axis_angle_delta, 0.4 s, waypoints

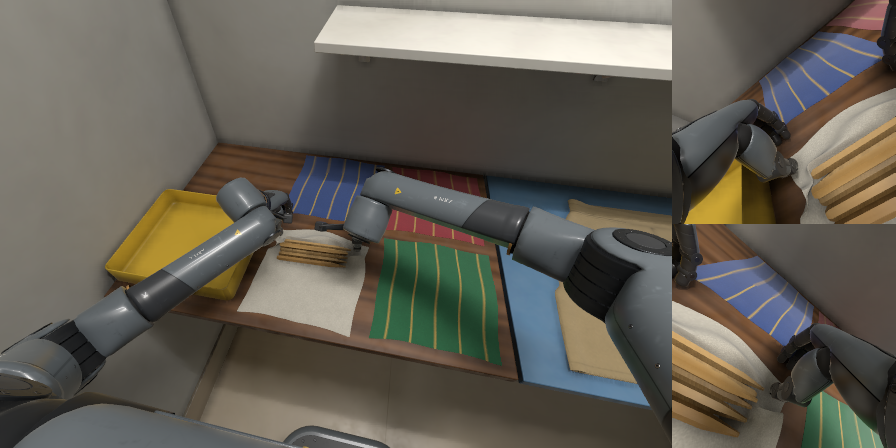R 584 48 17, 0 1 -100, 100 0 0, 32, tips 17 23 124, 26 73 125, 6 71 124, -13 40 67. L 592 253 17, 2 -3 -100, -100 -1 -2, 31, tips 17 -23 124, 26 -71 125, 6 -71 125, -13 -41 66. Base. Head 11 50. Camera 123 14 627, 63 13 -77, 20 -98 0

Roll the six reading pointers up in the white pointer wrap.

right position: 0.3 0.0 -0.5; rotation: -0.84 0.50 -0.20 0.3; gripper: 0.0; thumb: 0.2 2.6 -0.7; index: -0.1 -1.5 -0.4; middle: 0.0 -1.2 -0.4; ring: 0.0 0.0 -0.3
left position: 0.2 0.0 -0.6; rotation: 0.13 0.99 0.10 0.2; gripper: 1.9; thumb: 0.0 -1.1 -0.2; index: 0.0 0.6 -0.1; middle: 0.0 0.6 -0.1; ring: 0.0 0.1 -0.1
base: 0.0 0.0 0.0
